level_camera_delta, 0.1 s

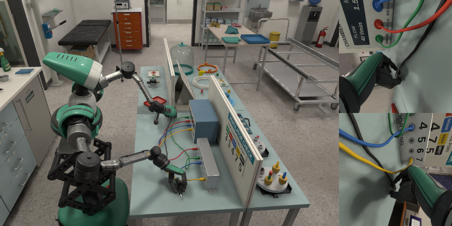R 56 940 778, 14 73 -67, 98 0 21, 12, tips 15 27 124, 15 66 125, 7 43 74, -10 40 66, -21 39 59. L 20 940 1439, 6 72 69, -100 -1 10, 13, tips 15 -27 125, 15 -66 125, 7 -43 74, -10 -40 66, -21 -39 60. Base. Camera 953, 0 53 85, 100 -1 0

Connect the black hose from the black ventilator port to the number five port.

R500502500500500500501i499501500m500500500r500500500l500499500 L500502500500500500501t500500500i500499500m500500499r500500500l500500500 B500500500
